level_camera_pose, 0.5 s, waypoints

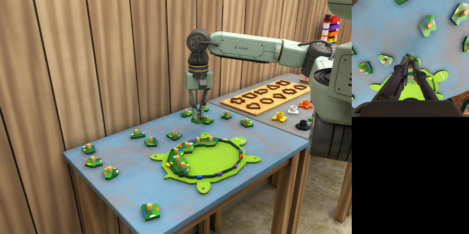R 65 413 944, 0 100 2, 99 0 11, 11. Base. Camera 497, -1 41 91, 100 3 0
R516603486500600502599500511011 B500500500

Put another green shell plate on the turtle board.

R534606463500600500600500508007
